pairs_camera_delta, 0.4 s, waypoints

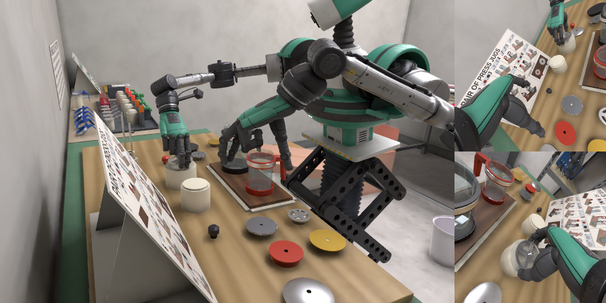R -135 21 961, -1 93 36, 39 33 -86, 66, tips 16 6 124, 21 87 126, 4 86 125, -10 40 66, -21 39 60. L 58 17 630, -1 93 36, 96 12 -27, 96, tips 12 13 123, 21 -104 125, 4 -110 125, -10 -43 56, -22 -42 51. Base. Camera 466, 1 -93 -36

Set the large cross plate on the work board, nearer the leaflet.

R: position x=+0 y=+2 z=+1 rotation rx=+0.2 ry=-0.1 rz=+0.0 grip=-1 thumb thumb_x=+0 thumb_y=+0 thumb_z=+0 index index_x=+0 index_y=+1 index_z=+0 middle middle_x=+0 middle_y=+1 middle_z=+0 ring ring_x=+0 ring_y=-1 ring_z=+0 little little_x=+0 little_y=+0 little_z=+0 | L: position x=+0 y=+0 z=+0 rotation rx=-0.1 ry=+0.1 rz=+0.0 thumb thumb_x=+0 thumb_y=+0 thumb_z=+0 index index_x=+0 index_y=-2 index_z=+0 middle middle_x=+0 middle_y=+0 middle_z=+0 ring ring_x=+0 ring_y=+0 ring_z=+0 little little_x=+1 little_y=+1 little_z=+0 | base forward=+0 left=+0 turn_left=+0.0
